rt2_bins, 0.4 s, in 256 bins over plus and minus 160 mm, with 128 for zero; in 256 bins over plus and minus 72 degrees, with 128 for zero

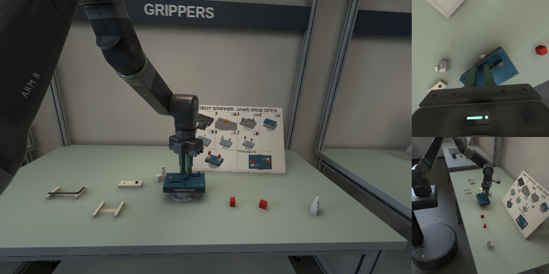R 578 -211 77, 0 0 -100, -51 -86 0, 16. Base. Camera -1 -278 396, 95 0 -32, 1 -100 4

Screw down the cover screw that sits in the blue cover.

0 128 128 128 128 128 128 255 128 128 128
